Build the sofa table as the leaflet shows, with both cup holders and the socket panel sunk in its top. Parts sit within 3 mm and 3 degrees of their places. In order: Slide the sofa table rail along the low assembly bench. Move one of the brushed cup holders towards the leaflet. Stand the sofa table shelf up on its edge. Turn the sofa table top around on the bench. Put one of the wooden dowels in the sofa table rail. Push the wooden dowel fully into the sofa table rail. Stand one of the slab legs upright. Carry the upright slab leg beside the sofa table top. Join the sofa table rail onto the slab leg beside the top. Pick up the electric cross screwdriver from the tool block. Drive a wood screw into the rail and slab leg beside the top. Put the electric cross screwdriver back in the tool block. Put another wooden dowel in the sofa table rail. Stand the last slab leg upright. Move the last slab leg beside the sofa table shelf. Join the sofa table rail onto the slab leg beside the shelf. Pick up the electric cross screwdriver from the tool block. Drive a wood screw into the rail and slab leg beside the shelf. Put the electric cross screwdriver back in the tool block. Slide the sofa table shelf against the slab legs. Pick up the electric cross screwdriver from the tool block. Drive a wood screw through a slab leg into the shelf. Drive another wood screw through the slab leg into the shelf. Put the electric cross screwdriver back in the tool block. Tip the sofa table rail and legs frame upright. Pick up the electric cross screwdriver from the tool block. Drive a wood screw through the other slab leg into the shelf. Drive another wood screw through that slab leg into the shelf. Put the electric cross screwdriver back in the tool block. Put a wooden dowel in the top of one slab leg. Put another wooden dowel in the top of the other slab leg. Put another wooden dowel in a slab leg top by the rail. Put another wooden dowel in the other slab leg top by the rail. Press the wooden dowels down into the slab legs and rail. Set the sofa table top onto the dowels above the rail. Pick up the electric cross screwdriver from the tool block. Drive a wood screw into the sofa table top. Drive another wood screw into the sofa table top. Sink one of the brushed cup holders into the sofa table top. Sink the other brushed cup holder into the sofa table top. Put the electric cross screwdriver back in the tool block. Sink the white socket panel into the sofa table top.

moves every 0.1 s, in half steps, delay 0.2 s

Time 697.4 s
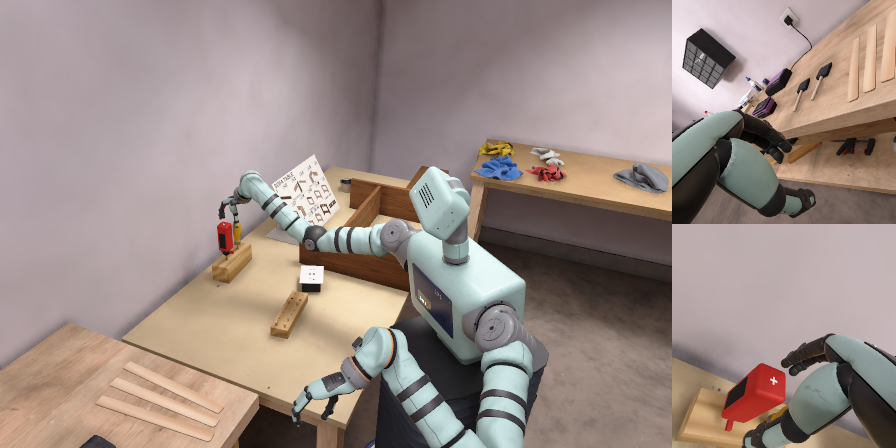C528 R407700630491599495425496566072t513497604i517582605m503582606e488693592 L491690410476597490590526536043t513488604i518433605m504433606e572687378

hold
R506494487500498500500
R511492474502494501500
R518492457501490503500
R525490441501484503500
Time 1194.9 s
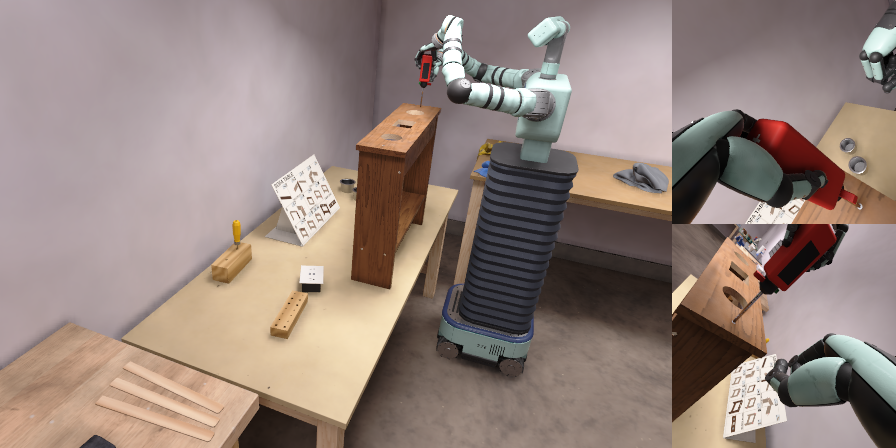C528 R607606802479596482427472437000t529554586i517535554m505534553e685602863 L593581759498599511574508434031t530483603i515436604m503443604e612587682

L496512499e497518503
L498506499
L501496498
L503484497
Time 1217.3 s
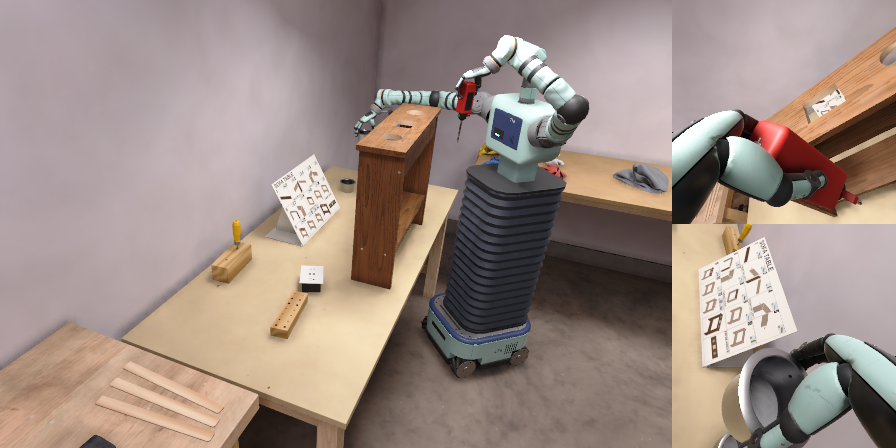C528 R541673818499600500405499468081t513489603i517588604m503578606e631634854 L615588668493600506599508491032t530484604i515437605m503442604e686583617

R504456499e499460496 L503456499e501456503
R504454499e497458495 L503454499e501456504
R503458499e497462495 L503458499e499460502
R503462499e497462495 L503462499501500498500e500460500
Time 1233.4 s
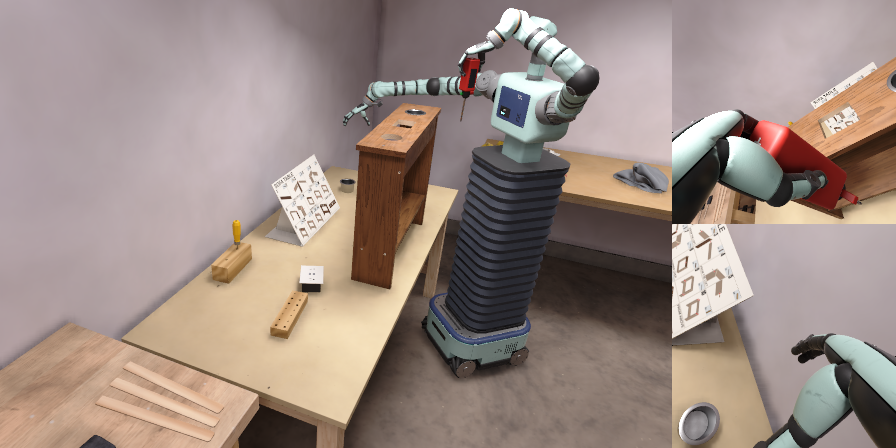C528 R532670842501600501401501484081t513478597i517601597m503602598e627618848 L614569668494600506599507491032t530484604i515437605m503442604e688562617

hold
hold
R503496499
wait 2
L504498499
R503502499e499514497 L504504499e497508501
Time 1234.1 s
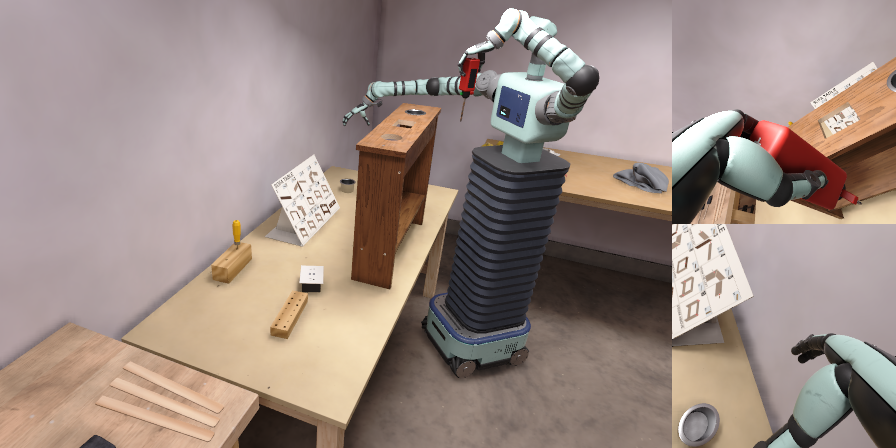C528 R531669841501600501401501484081t513478597i517601597m503602598e627618848 L614569668494600506599507491032t530484604i515437605m503442604e688562617

R503512499e499526497 L503512499e497518501
R503524499e501534498 L503520499e496528501
R503528499e500540500 L503526499e496534499
R503536499e500546500 L503536499e496540499
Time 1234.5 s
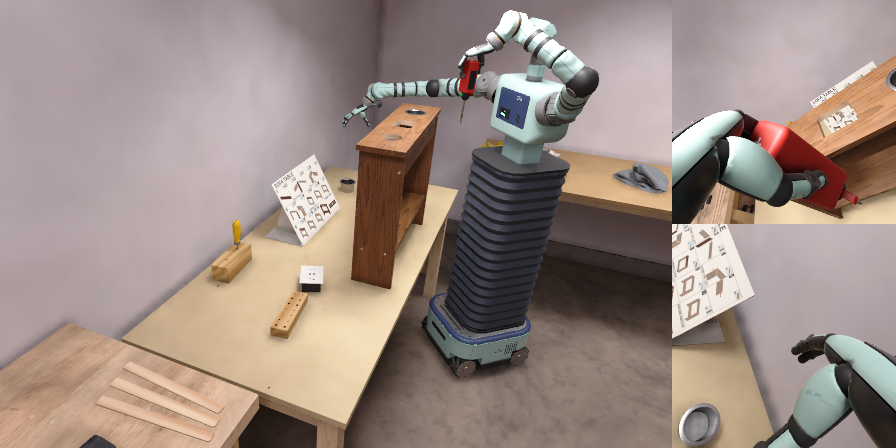C528 R531671841501600501401501484081t513478597i517601597m503602598e627621847 L614571668494600506599507491032t530484604i515437605m503442604e688564617

R503544499e498552499 L504544499e497546497
R504550499e499554497 L504548499e497548495
R504544499e498546499 L503542499e497544497
R503536499e497542501 L503536497e494540498
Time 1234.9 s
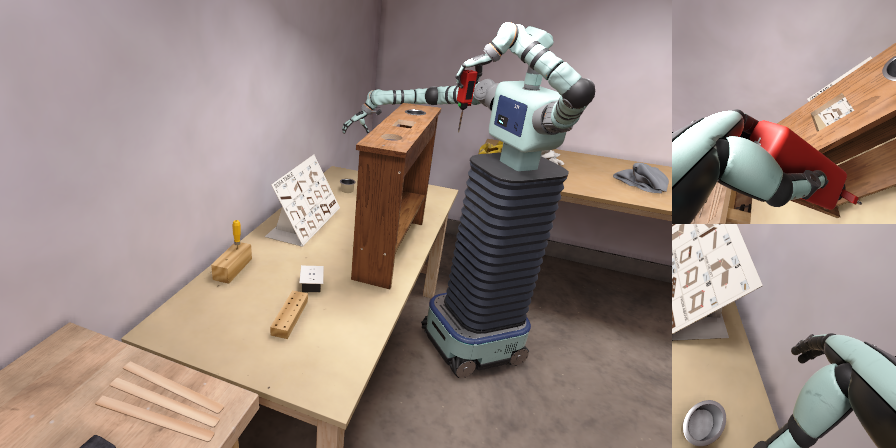C528 R531679841501600501401501484081t513478597i517601597m503602598e627631847 L614579668494600506599507491032t530484604i515437605m503442604e687573617

R503534499e497542501 L503534497e494542498
R503536499e497542501 L503534499e494540498
R503534499e497542501 L504534499e494540498
R504534501e497542501 L504536499e492540498
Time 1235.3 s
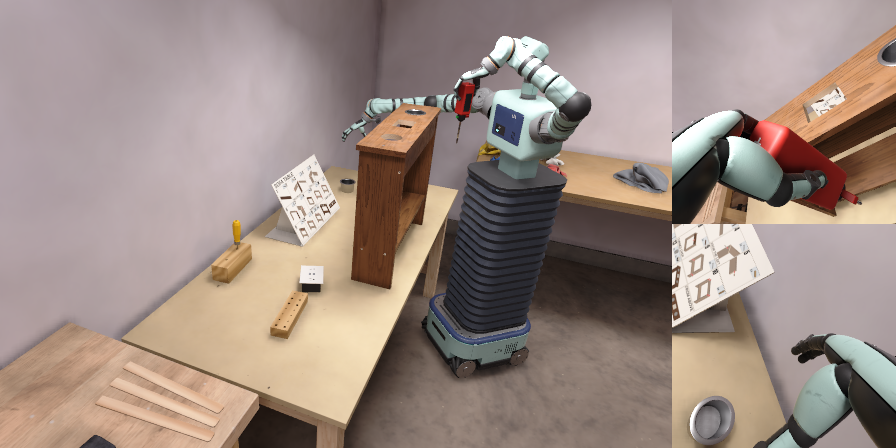C528 R531691841501600501401501484081t513478597i517601597m503602598e627641848 L614591668494600506599507491032t530484604i515437605m503442604e687583616

R504532501e497538503 L503532499501500498500e492538498
R503534499e497538503 L503532499e492538498
R503536499e497540503 L503534499e492540498
R503536499e497540503 L503536499e493542496
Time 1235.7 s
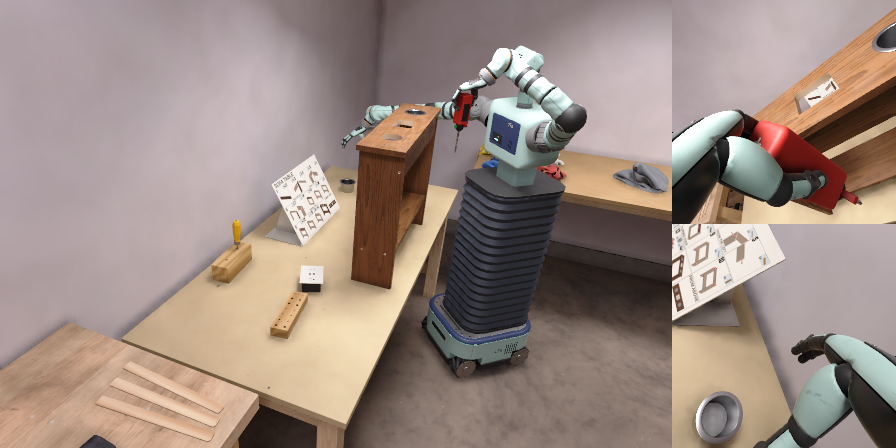C528 R531700841501600501401501484081t513478597i517601597m503602598e627650849 L614600668494600506599506491032t530484604i515437605m503442604e686592615

R503536499e497540503 L503536499t497475493i501513498m501507497e493542496
R503536499e497540503 L504536499e493542496
R504538499e497542503 L504538499e491544495
R504536499e497540503 L503534497e491542495
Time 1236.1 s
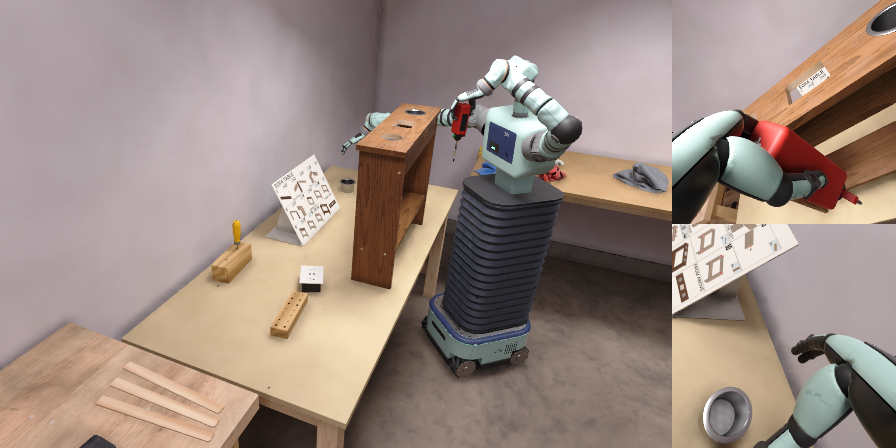C528 R531708841501600501401501484081t513478597i517601597m503602598e626659850 L613608668495600506599506491032t530484604i515437605m503442604e684601614

R503534499e495536503 L503532499e491540495
R503530499e495534503 L504530499e490540497
R504534501e495536503 L504534499e491542495
R503532499e495534503 L503532499e489540496
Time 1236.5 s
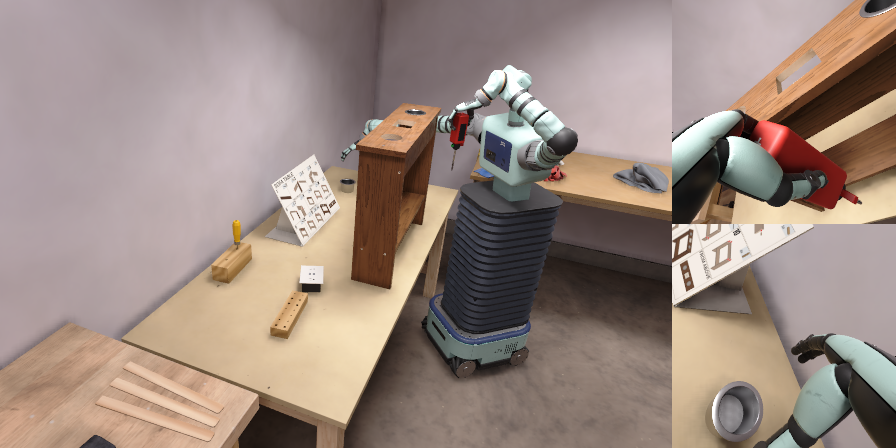C528 R531718841501600501401501484081t513478597i517601597m503602598e626667851 L613618668494600506599506491032t530484604i515437605m503442604e683610613

R503530499500500500500e495534503 L503530499e490538497
R504534499e497536503 L504532499e491542495
R504534499e496534505 L504532499e489544494
R503530499e496532505 L504532499e487544496
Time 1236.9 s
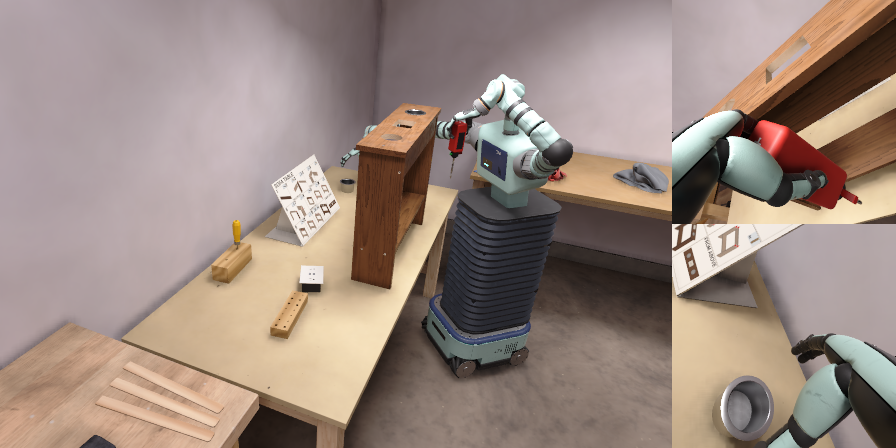C528 R531726841501600501401501484081t513478597i517601597m503602598e626674853 L613626668495600506599506491032t530484604i515437605m503442604e681619612

R502528501e496530505 L506528500e487542496
R503518499e496524505 L506518500e486536498
R504510499e499516504 L506510500e490524499
R504500499499500502500 L508502501499500502500e494512498
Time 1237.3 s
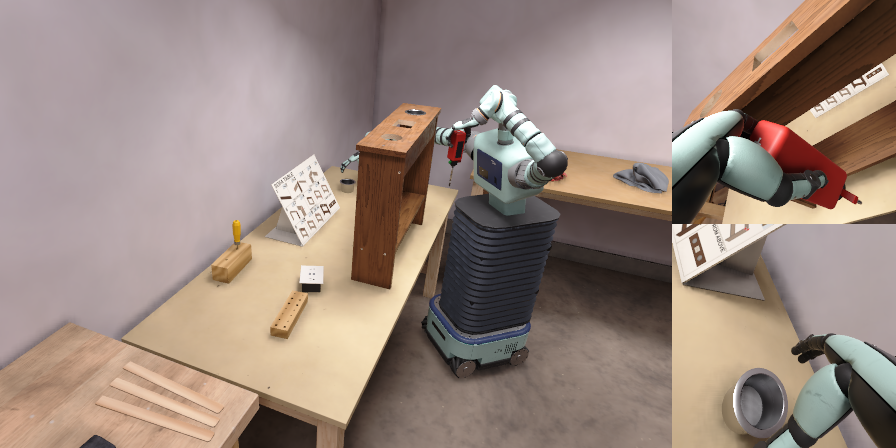C528 R531734841501600501401501484081t513478597i517601597m503602598e626681854 L614634668494600506599506491032t530484604i515437605m503442604e679628611

Le501502498
hold
L503498499
hold
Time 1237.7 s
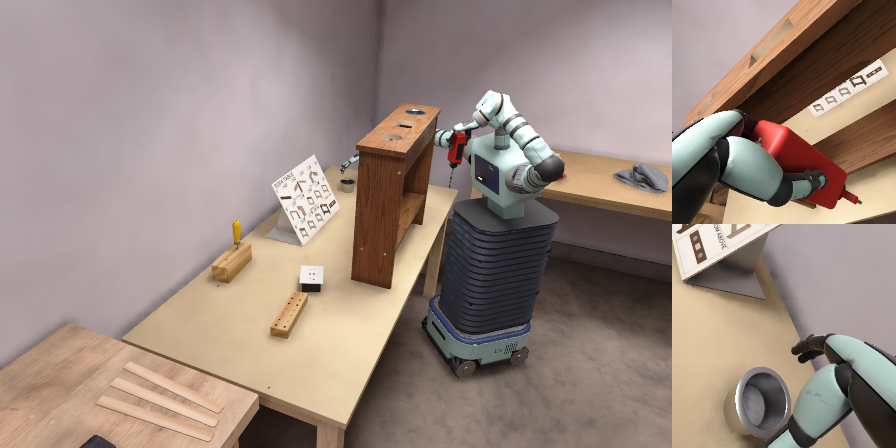C528 R531735841500600501401500484081t513478597i517601597m503602598e627682855 L615635668493600506599507491032t530484604i515437605m503442604e678631611

hold
R497500501
R492504506
R484512510
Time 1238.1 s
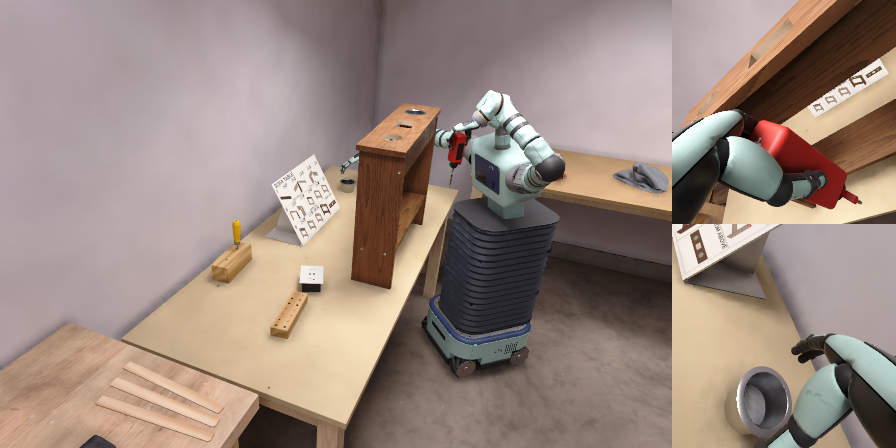C528 R531735841500600501401500484081t513478597i517601597m503602598e626682855 L614635668494600506599507491032t530484604i515437605m503442604e678631611

R475520513500502500500
R475526511
R482532509500500500500
R489536507
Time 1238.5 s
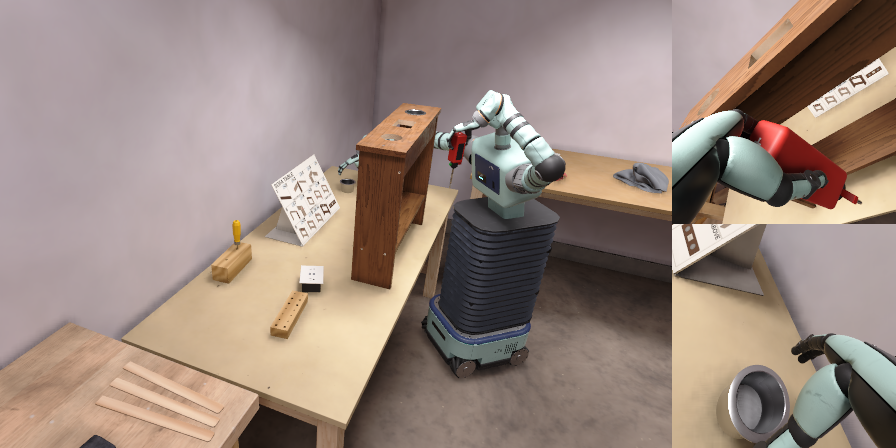C528 R527738843500600500401500485081t513478597i517601597m503602598e623687852 L615635668494600506599507491032t530484604i515437605m503442604e678631611

R497536501
R503534499
R503530499
R503522499
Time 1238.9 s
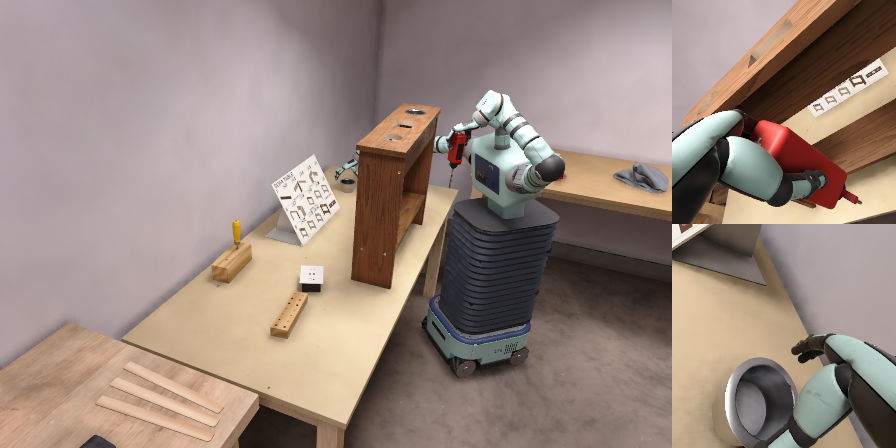C528 R524747845501600500401501485081t513478597i517601597m503602598e619693848 L614635668494600506599507491032t530484604i515437605m503442604e678631611

R503512499
R503504499
hold
hold
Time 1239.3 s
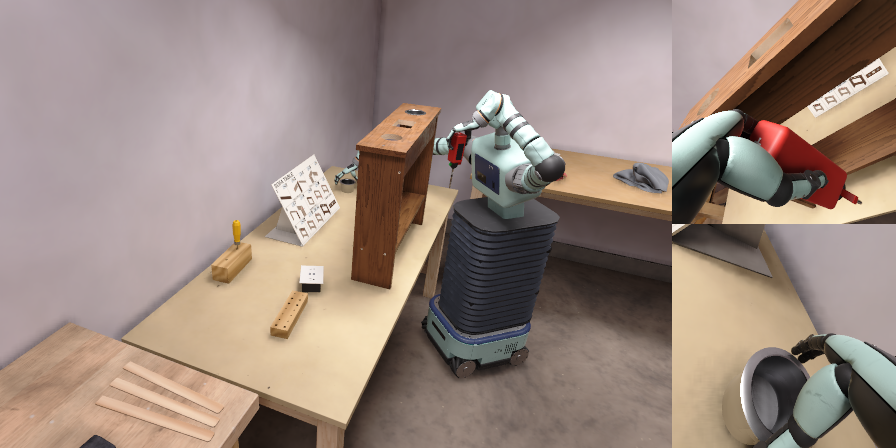C528 R524753845500600500401500485081t513478597i517601597m503602598e619696847 L615635668494600506599507491032t530484604i515437605m503442604e678631611

R504496499
R506494500
hold
hold
hold
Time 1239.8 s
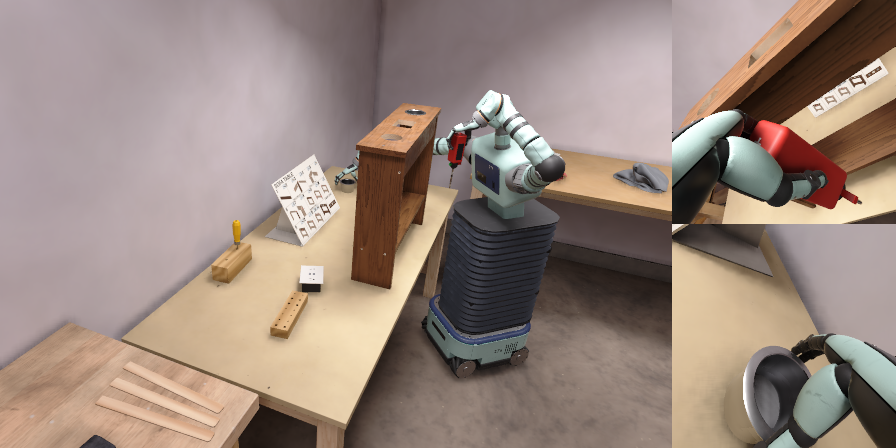C528 R524753845500600500401500485081t513478597i517601597m503602598e619696847 L615635668494600506599507491032t530484604i515437605m503442604e678631611

hold
hold
R504496501
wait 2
R503498499
hold
Rt500502501i500498502m500497502
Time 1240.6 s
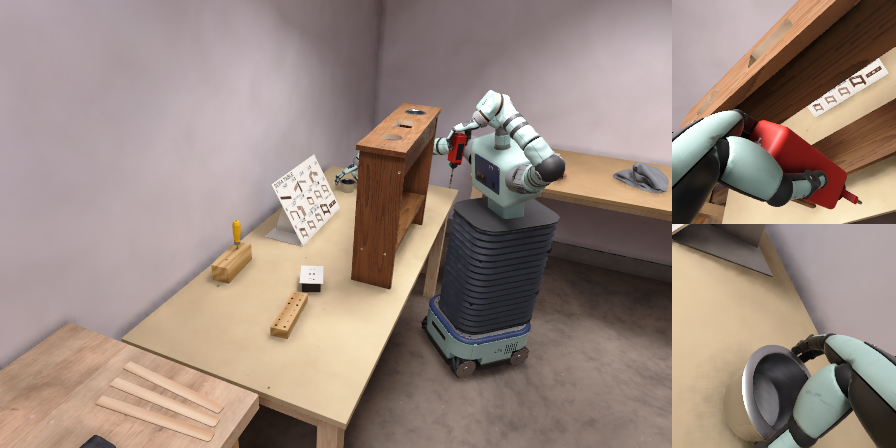C528 R524753845500600500401500485081t513478597i517601597m503602598e619696847 L615635668494600506599507491032t530484604i515437605m503442604e678631611

Rt500505503i500496503m500495503
Ri500495503m500495503
Ri500494504m500495503
Rt500502501i500495503m500495503
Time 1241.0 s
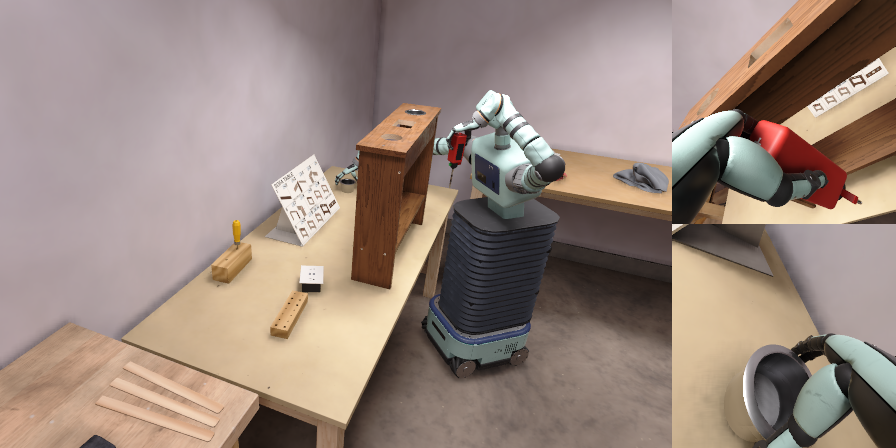C528 R524753845500600500401500485081t513479598i517599598m503599600e619696847 L615635668494600506599507491032t530484604i515437605m503442604e678631611

Ri500494504m500495503
Rt500502501i500498501m500495503
Rt500503502m500495502
Rt500503502m500495501
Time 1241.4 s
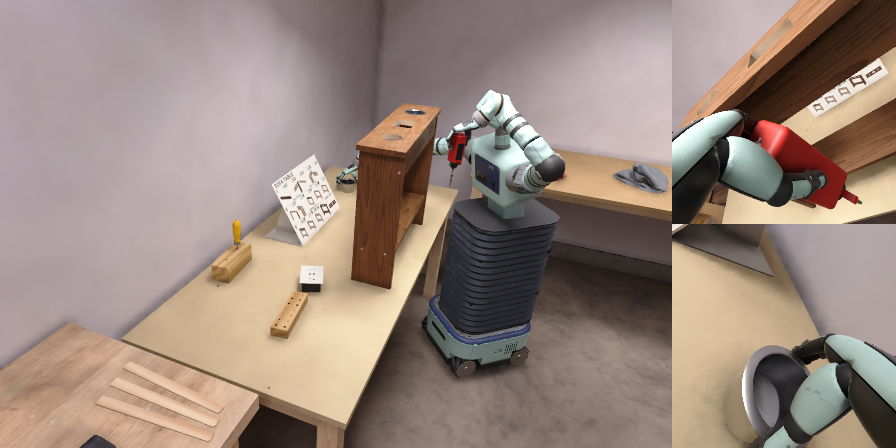C528 R524753845500600500401500485081t513483600i517593602m503593604e619696847 L615635668494600506599507491032t530484604i515437605m503442604e678631611

Rt500499499m500495500
Rm500495500
Rm500495500
Rm500495500
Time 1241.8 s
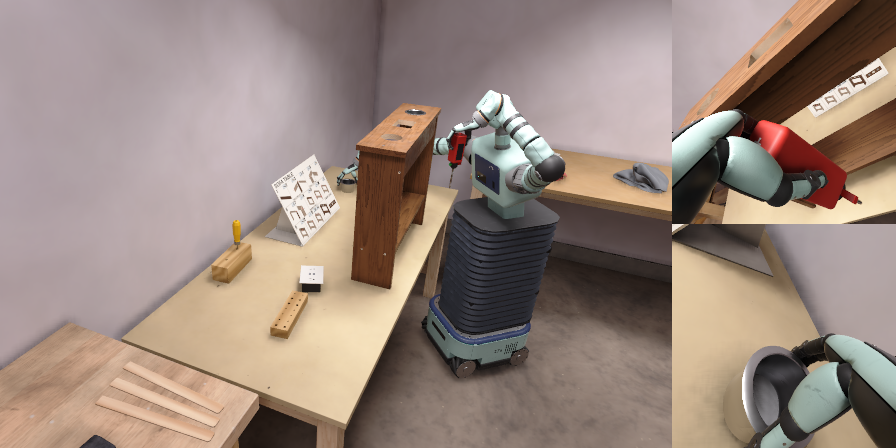C528 R524753845500600500401500485081t513484601i517593602m503587605e619696847 L615635668494600506599507491032t530484604i515437605m503442604e678631611

Rm500495500
Rm500495500
Rm500495500
Rm500495500
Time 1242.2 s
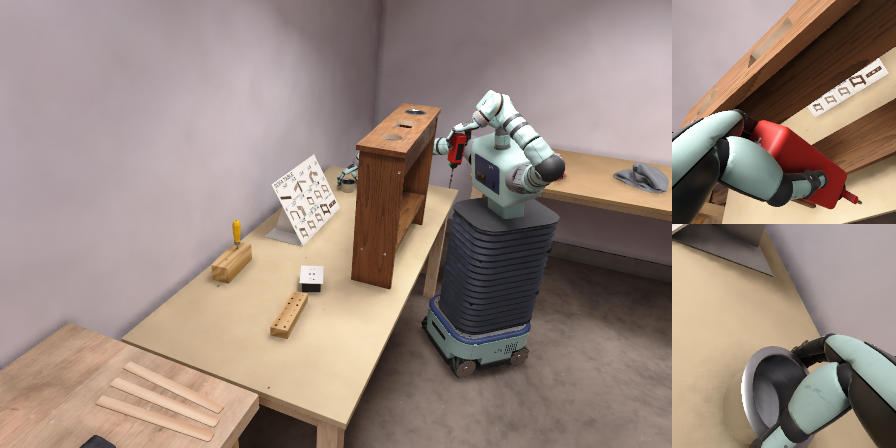C528 R524753845500600500401500485081t513483600i517593602m503581605e619696847 L614636668494600506599507491032t530484604i515437605m503442604e678631611

Rm500495500
Rm500495500
Rt500504502i500496502m500499500
Rt500512504i500491503m500498500
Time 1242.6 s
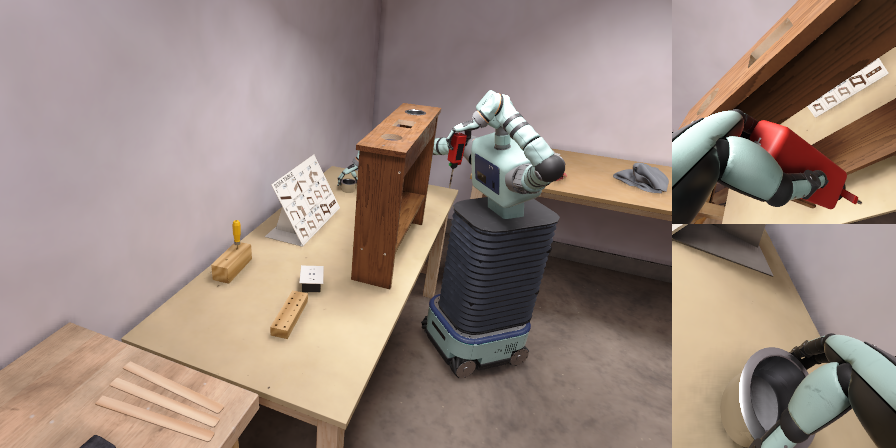C528 R524753845500600500401500485081t513483600i517593602m503575605e619696847 L614636668494600506599507491032t530484604i515437605m503442604e678631611

Rt500519505i500487503m500495499
Rt500517504m500493499
Ri500491502m501491499
R503498499499500502500t499512502m501489499
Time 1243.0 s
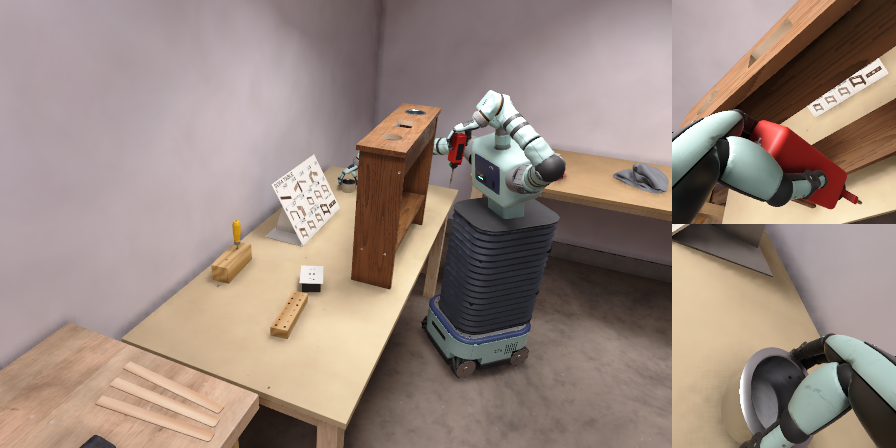C528 R524753845500600500401500485080t513489602i518587604m503576605e619696847 L615635668494600506599507491032t530484604i515437605m503442604e678631611

hold
R502498501
L503496499
R503490499
R503478499t498510501i499490502
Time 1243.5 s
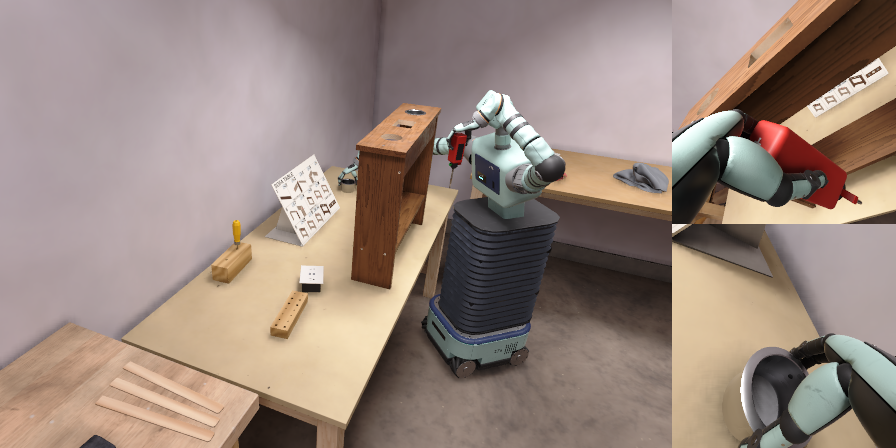C528 R524752845500600500401500485079t514491603i518588604m503577606e619696847 L615636668494600506599507491032t530484604i515437605m503442604e678631611

R502456501
R503434499
R503414499t497508501i499489503m501486498
R503408499
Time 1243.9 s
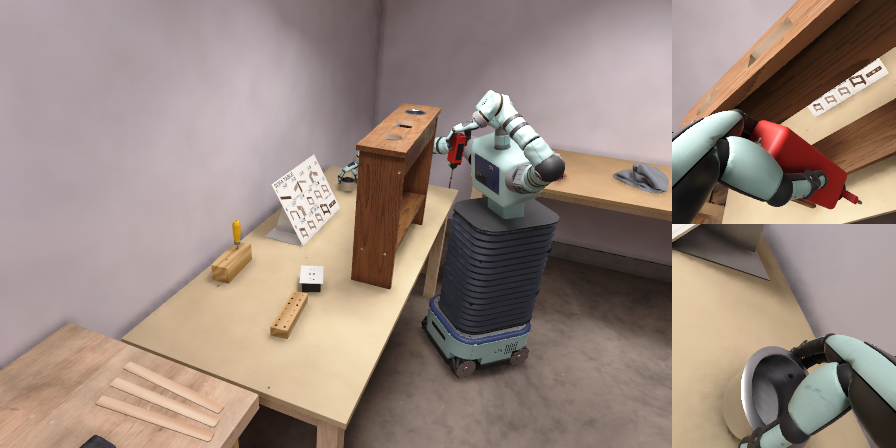C528 R524748845500600500401500485079t514492603i518588604m503578606e620694849 L614636668494600506599507491032t530484604i515437605m503442604e678631611

R503424499
R503446499
R503472499
hold
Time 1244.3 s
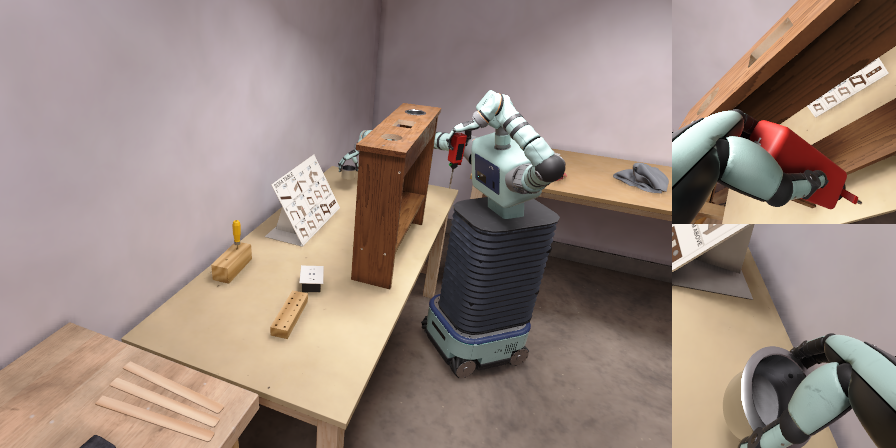C528 R524731845500600500401500485079t514491603i518589604m503578606e621685851 L615636668494600506599507491032t530484604i515437605m503442604e678631611

hold
R504494499 L504494499
R504488499t496508501i498488503m501487499 L504488499
R504480499e497490495 L506480500e502486501
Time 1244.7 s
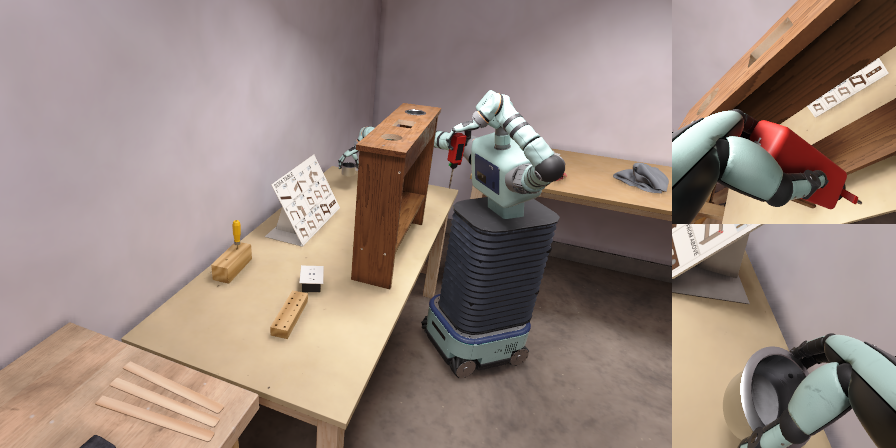C528 R524728845500600500401500485080t514491603i518589604m503578606e621683852 L614636668494600506599507491032t530484604i515437605m503442604e678631611

R504470499e498482493 L508472501e508474502
R504460499e497476491 L509464499501500503500e511466504
R504458499499500502500e497474491 L507458498e507462504
R504450499e497468489 L504450499e506454508
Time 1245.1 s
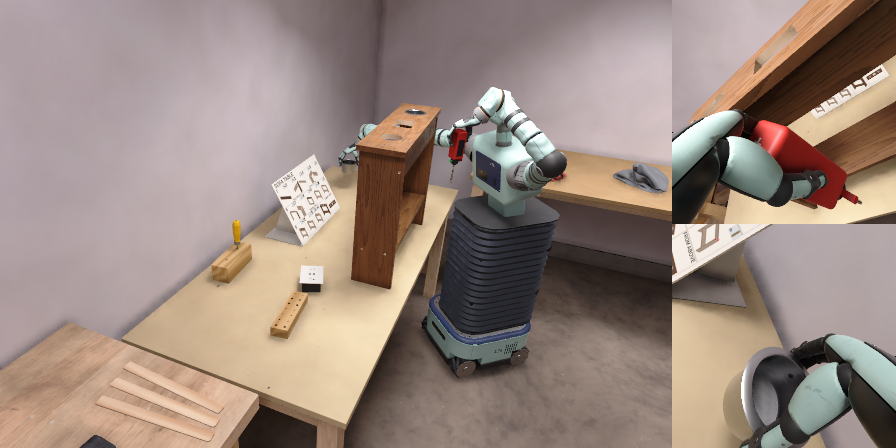C528 R524723845500600500401500485080t513491603i518589604m503578606e621680851 L615631668494600506599507491032t530484604i515437605m503442604e679628612

R503444499e495464488 L503444499e505450510
R503452499t498507501i499487503e495464488 L503450499e506454508
R503456499e495466488 L503456499e506458506
R503458499e495468488 L503460497e507460504
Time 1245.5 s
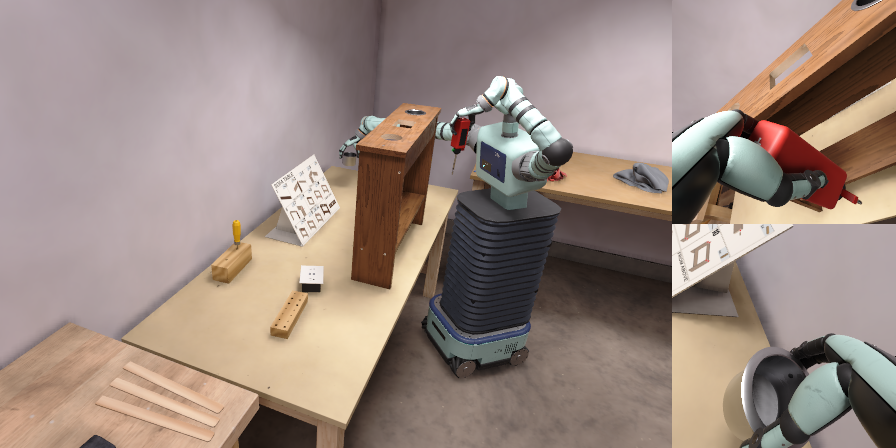C528 R525712845499600499401499485080t513491603i518589604m503578606e621672850 L615620668493600506599508491032t530484604i515437605m503442604e681618613

R503458499502500501500e497466489 L505460497e505460504
R503456499e497464489 L504456499e504458506
R504458499e497466489 L503458499e504460506
R504458499e497466489 L503458499e504460506
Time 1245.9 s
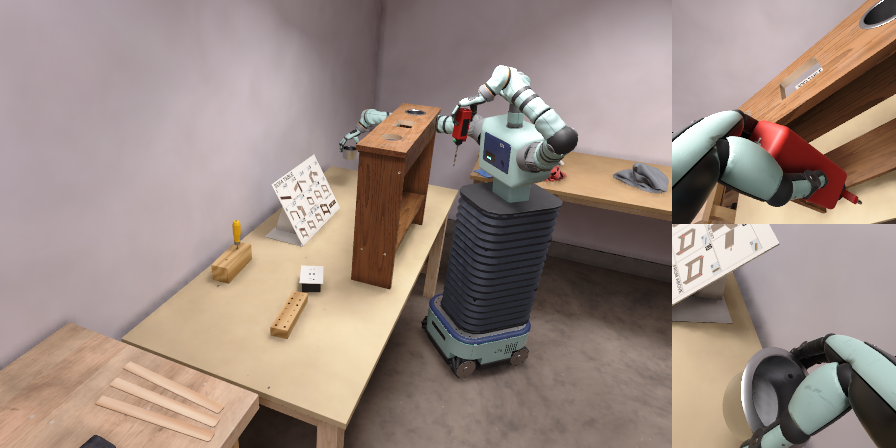C528 R524703845499600500401499485080t513490603i518588604m503578606e621664848 L616611668493600506599508491032t530484604i515437605m503442604e683608614

R503458499e495464488 L503458499e504460506
R503460499e495464488 L503460497e503460503
R503456497e495462488 L503456497e503458505
R503452499e495460488 L504454499e503456505
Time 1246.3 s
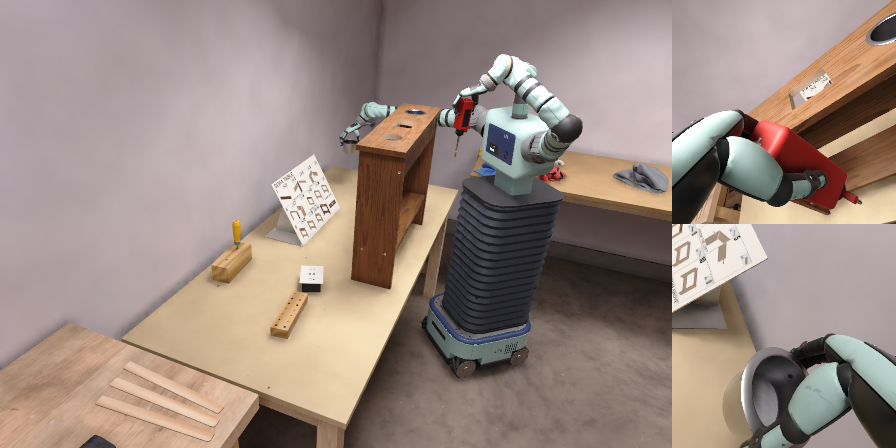C528 R525695845499600500401499485080t513490603i518588604m503578606e621656846 L615603668493600506599508491032t530484604i515437605m503442604e685599615

R503456497t499508501e495462488 L504458499e503458505
R503458499e495462488 L503456497e501458504
R503456499e495460488 L501454496e501458504
R503456499e495458488 L503456499e501458504
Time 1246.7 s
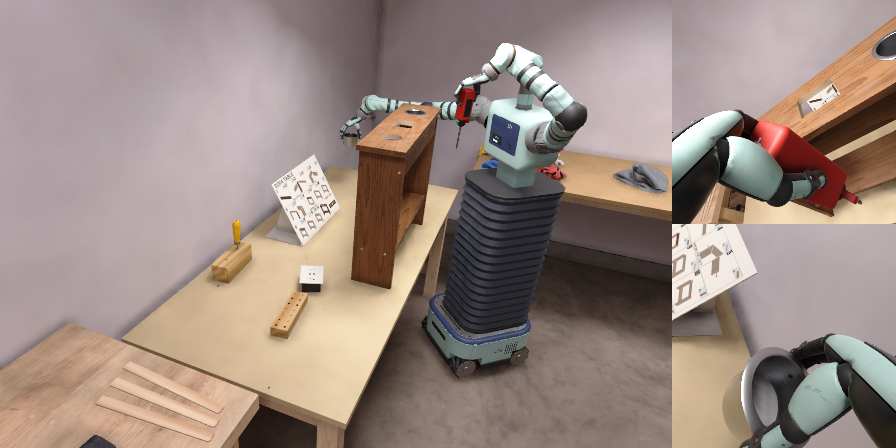C528 R524686845499600500401499485080t513490603i518588604m503578606e620647844 L615594668493600506599508491032t530484604i515437605m503442604e686590616

R504456499e495458490 L503458499e501458504
R504454499e497458491 L503456499500500500500e501456504
R503456497e495458488 L503454499e501456504
R503454499e494458487 L503454499e501456504
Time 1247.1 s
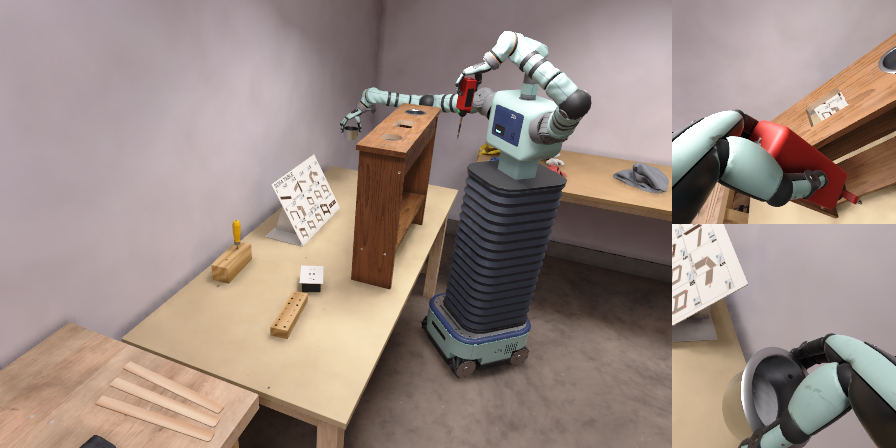C528 R524677845499600500401499485079t513491603i518588604m503578606e620638842 L615585668493600506599507491032t530484604i515437605m503442604e687580617

R503454499e495458490 L503456497e501458503
R505458497501500498500e495460490 L503456497e499460502
R504460499e495462490 L503458497500500500500e499460502
R503462499e496464492 L505462497e499462502
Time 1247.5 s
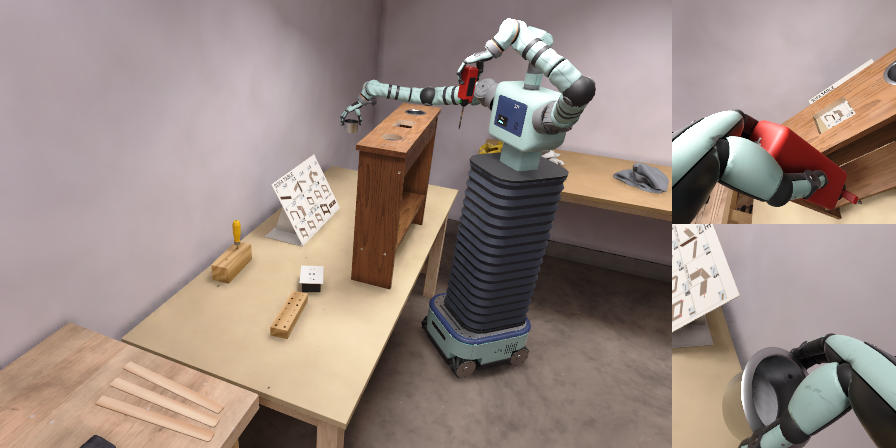C528 R524668845499600500401499485079t513491603i518588604m503578606e620629840 L615576668493600506599507491032t530484604i515437605m503442604e688570617

R503468497e498470493 L504470499e500468500
R504478499e499478491 L504478499e499476497
R504488499 Le499488497
hold
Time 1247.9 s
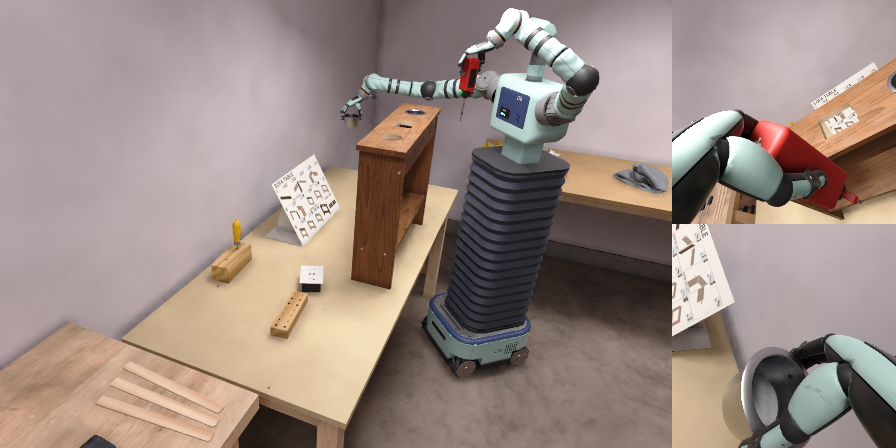C528 R524661845500600500401500485079t513491603i518588604m503578606e619621839 L614569668493600506599507491032t530484604i515437605m503442604e688562618

L503496497
hold
L504492499
hold
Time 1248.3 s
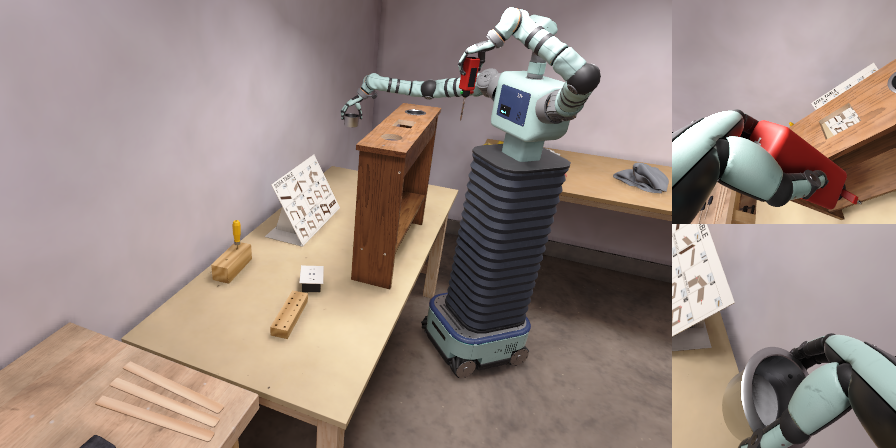C528 R524661845500600500401500485079t513491603i518588604m503578606e619620838 L614568668493600506599507491032t530484604i515437605m503442604e688561617

R506486496
R507478490500498500500
R512464483500494500500
R515446473500492500500
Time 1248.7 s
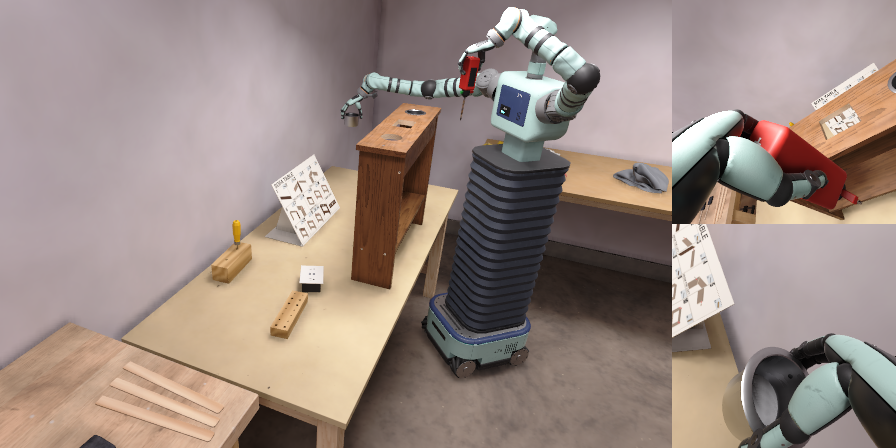C528 R525659844500600500401500484079t513491603i518588604m503578606e619620839 L614568668493600506599507491032t530484604i515437605m503442604e688561617

R520430464500490500500
R522416457500488500500t498508501i498487503
R524410451500486500500
R525406449498484499500 Li502514497m500507497
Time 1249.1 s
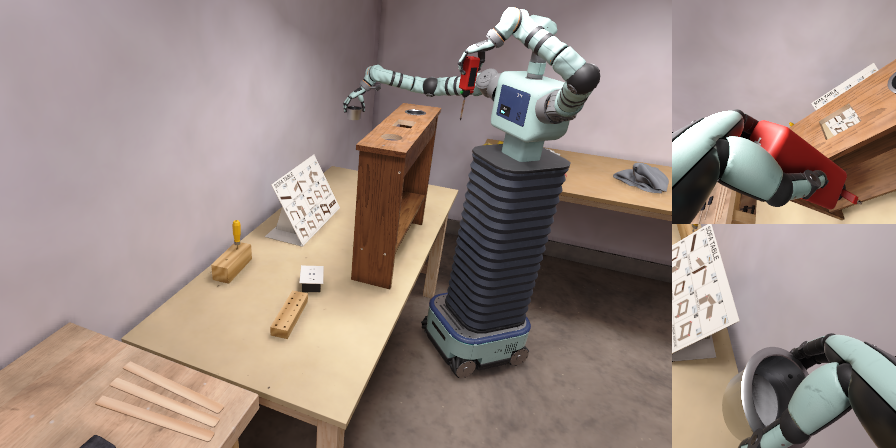C528 R527648838500600501402500478079t513491603i518588604m503578606e621617842 L614568668493600506599507491032t530484604i515437605m503442604e688561617

R528406446498484499500
R530412440500484500500
R534418435500482500500
R537422432499482497500
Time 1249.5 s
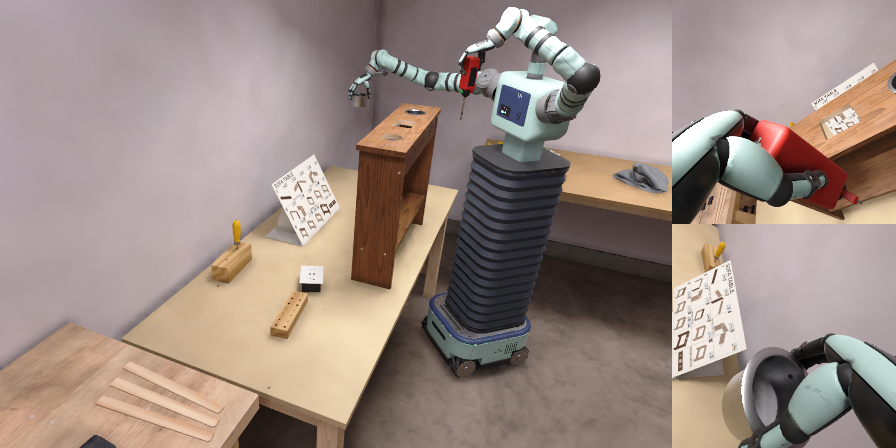C528 R533628827500600501406500467079t513491603i517588604m503577606e622611844 L614568668493600506599507491032t530484604i516437605m503442604e688561617

R539428426499480497500
R540432422498480499500
R542434421498480499500
R543438419498480499500
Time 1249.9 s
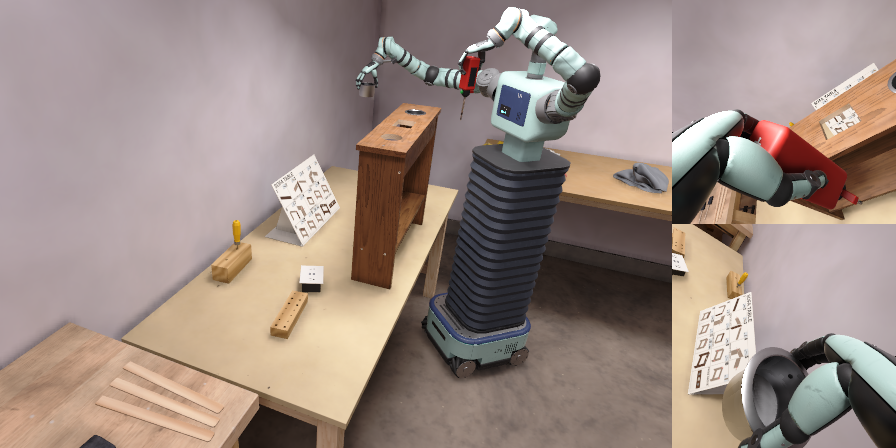C528 R540613811500600501411501454079t513491603i517588604m503577606e621604844 L614568668493600506599507491032t530484604i516437605m503442604e688561617

R544446415498480499500
R545454414499482497500
R545466412499482497500
R549476408498482499500e476496469
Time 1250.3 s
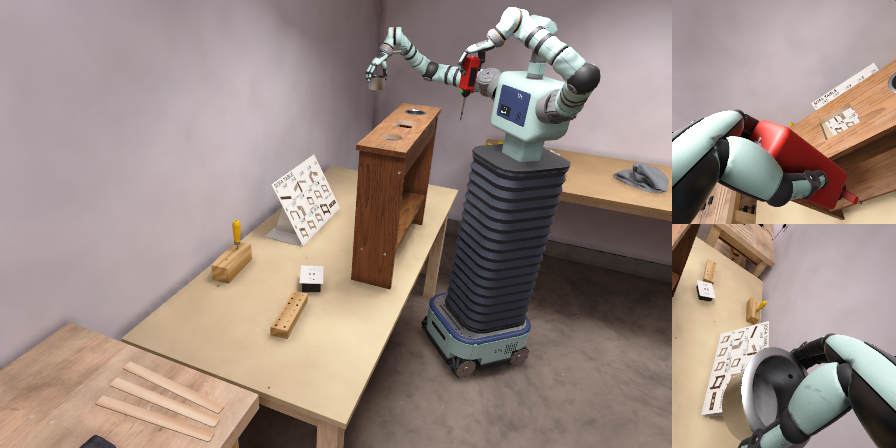C528 R549601793500600501419501441079t513491603i517588604m503577606e618599841 L614568668493600506599507491032t530484604i516437605m503442604e688561617

R549482407498482499500
R549486408500482500500
R545490418500484500500
R539492431498488499500
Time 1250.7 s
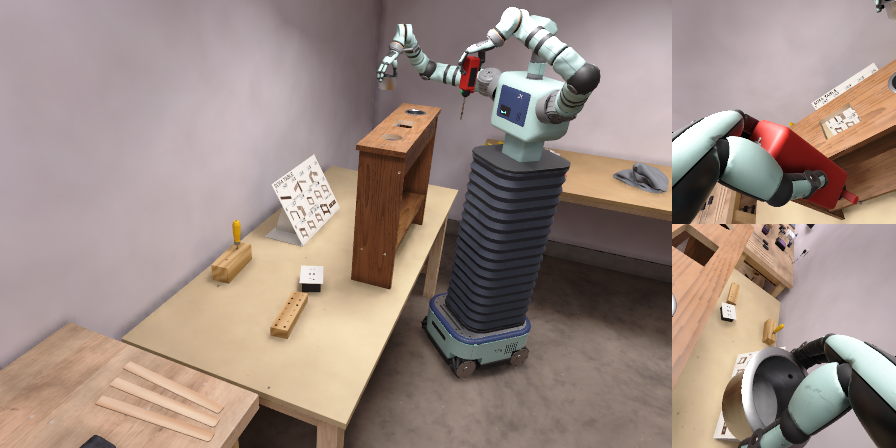C528 R559597773500600501428501431079t513491603i517588604m503577606e613596835 L614568668493600506599507491032t530484604i516437605m503442604e688561617

R529492449498492499500
R521494469498494499500
R514496483
R506496496498498499500
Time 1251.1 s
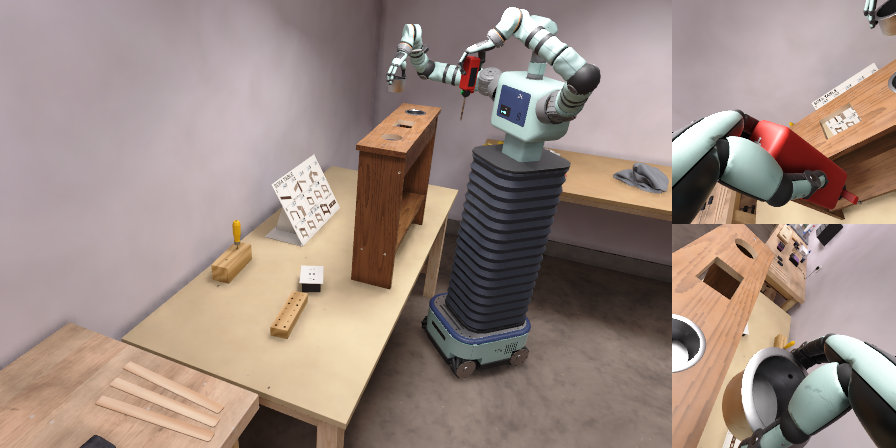C528 R566596759500600501433501425079t513491603i517588604m503577606e610594829 L614568667493600506599507491032t530484604i516437605m503442604e688561617

R502496501
hold
hold
hold
